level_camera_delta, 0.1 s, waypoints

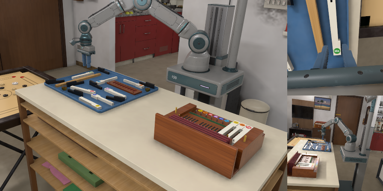R -320 479 1549, -1 100 0, -74 -1 67, 29. Base. Camera 551, 2 39 92, 100 -4 0

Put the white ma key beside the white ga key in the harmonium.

R498502498500500500500 B500500500
